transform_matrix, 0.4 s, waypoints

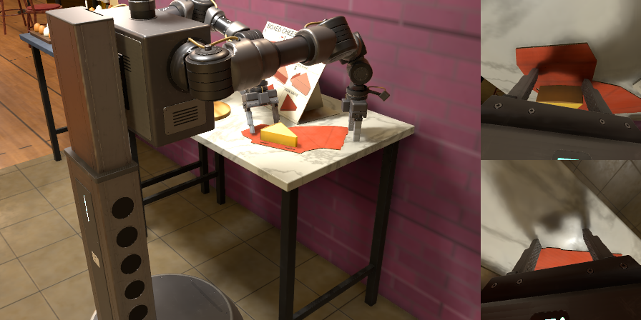R 668 -185 812, 0 0 -100, -62 -78 0, 76. L 459 19 818, -12 -40 -91, 96 -29 0, 79. Base. Camera -537 -1165 1497, 53 71 -46, 79 -61 -2
right matrix: 0.783 -0.622 0.004 0.668 -0.622 -0.783 -0.005 -0.185 0.006 0.001 -1.000 0.812; gripper: 0.076
left matrix: 0.261 0.958 -0.121 0.459 0.868 -0.288 -0.404 0.019 -0.422 0.000 -0.906 0.818; gripper: 0.079
base: 0.000 0.000 0.000

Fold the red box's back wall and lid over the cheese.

right matrix: 0.781 -0.623 0.037 0.666 -0.624 -0.779 0.053 -0.181 -0.004 -0.064 -0.998 0.824
left matrix: 0.258 0.958 -0.122 0.460 0.871 -0.285 -0.401 0.018 -0.419 -0.003 -0.908 0.811
